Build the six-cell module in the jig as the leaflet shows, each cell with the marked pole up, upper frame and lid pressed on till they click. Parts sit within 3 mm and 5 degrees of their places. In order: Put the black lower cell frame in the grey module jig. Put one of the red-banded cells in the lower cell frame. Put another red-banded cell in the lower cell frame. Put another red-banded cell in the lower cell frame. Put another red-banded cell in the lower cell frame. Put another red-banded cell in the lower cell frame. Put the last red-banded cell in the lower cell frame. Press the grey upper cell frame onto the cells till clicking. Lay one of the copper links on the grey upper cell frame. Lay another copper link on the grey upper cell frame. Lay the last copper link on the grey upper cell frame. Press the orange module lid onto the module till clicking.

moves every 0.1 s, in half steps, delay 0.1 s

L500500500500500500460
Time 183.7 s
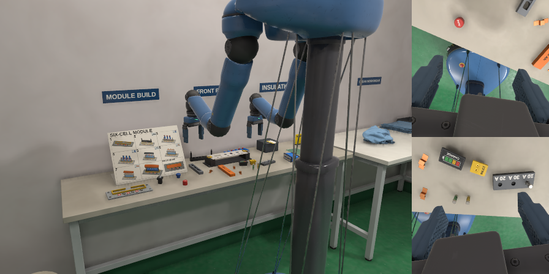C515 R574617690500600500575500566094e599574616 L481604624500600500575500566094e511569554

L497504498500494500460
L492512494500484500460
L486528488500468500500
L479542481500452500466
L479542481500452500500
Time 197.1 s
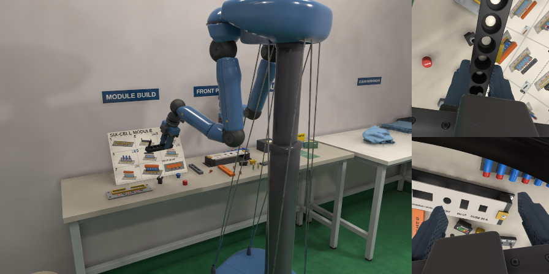C515 R532620737505599491561504579094e568574673 L443607607464591523434458563028e527580552

R539564524506522502500 L456546490491512489500
R553590536508530503460 L436566488487516487500
R559602538509534504460 L424578485484518484500
R557600536511534502463 L420582482482520483500
R543586526509526501500 L419582481482520483500
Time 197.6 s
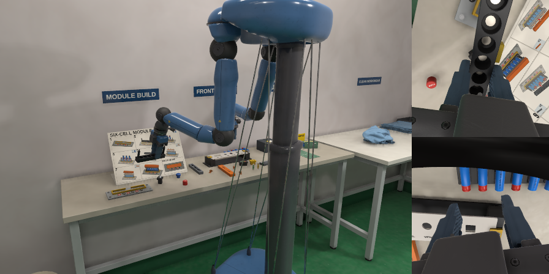C515 R542636743502600495575502567054e573575672 L432619605475595518438470572028e514581561

R526564515506514502500 L421580481482520483500
R512540508503506502500 L424578480483520482500
R503522502 L429576483484518484500
L444566486488514489500
L461554490491510492500
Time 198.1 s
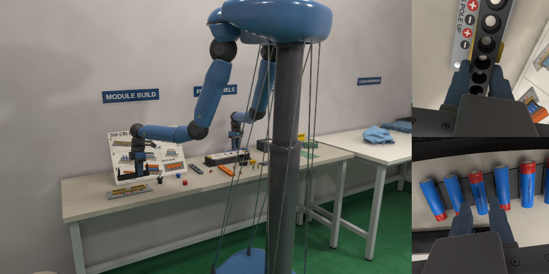C515 R550655748500600500585500553024e574575675 L408644600496600504451495587028e485575570

L480542494
L494532498497502501500
L500522500
L500510500
R500500500 L500504500
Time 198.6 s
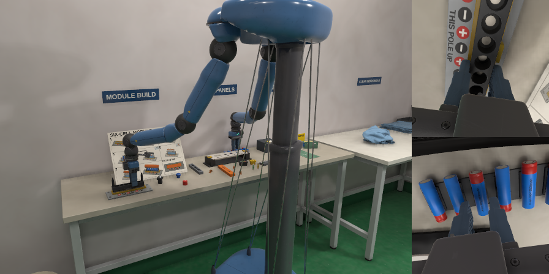C515 R550655748500600500584500554024e574575675 L403655598500600500455500589028e474570574

hold
hold
hold
L502500501
L503504502
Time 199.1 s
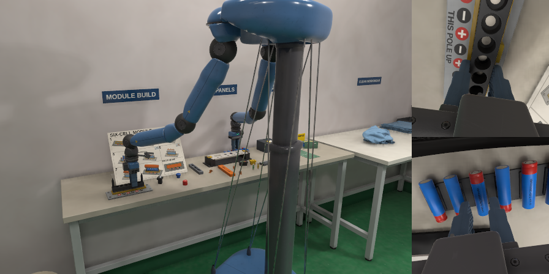C515 R550655748500600500584500554024e574575675 L403656598500600500455500589028e474570574

L503506502501500498500
L502508501
L500510500
L500510500
L500508500
